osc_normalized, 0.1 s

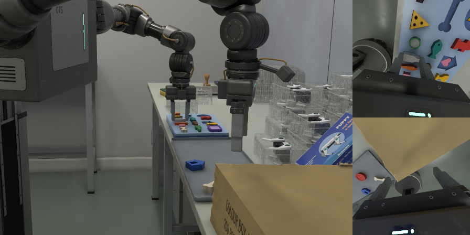R 582 -206 204, 0 0 -100, 0 -100 0, 110. L 288 613 47, 0 0 -100, 94 33 0, 41. Camera 656 -1138 452, -21 95 -22, 98 22 2

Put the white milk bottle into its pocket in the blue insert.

[0.000, 0.000, 0.000, 0.000, 0.000, 0.000, -1.00, 0.001, -0.001, -0.010, 0.000, 0.000, 0.000, 0.43]
